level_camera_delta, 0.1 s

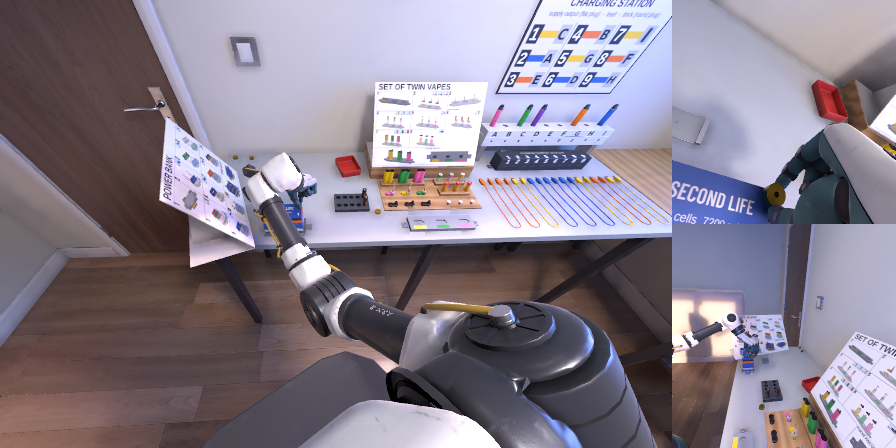R -107 545 567, 1 100 0, 22 0 98, 6, tips 12 32 124, 16 61 125, 7 45 69, -10 41 62, -21 40 57. Base. Head -32 47. Camera 646, 1 75 66, 100 -2 0

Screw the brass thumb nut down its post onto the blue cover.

R498500500500500500507t505495500i499506500m500500499r500500500l500500500 B500500500 E500500
